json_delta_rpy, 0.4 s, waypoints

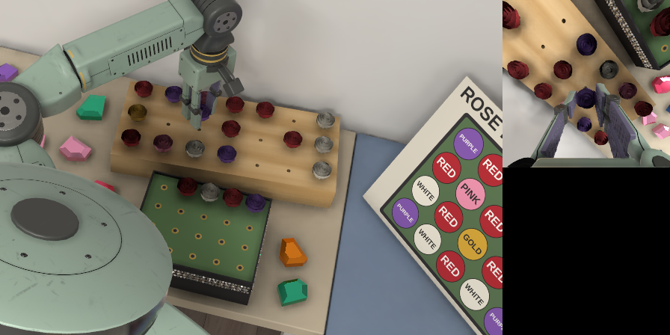R 727 179 113, 0 0 -100, -95 31 0, 31. Base. Camera -137 -300 1261, 56 23 -79, 54 -83 13

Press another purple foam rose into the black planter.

{"arm": {"position": {"x": -58.0, "y": -12.0, "z": 39.3}, "rotation": {"roll": 0.0, "pitch": 0.0, "yaw": -0.4}, "grip": 0.19}, "base": {"forward": -0.9, "left": 0.6, "turn_left": 0.0}}
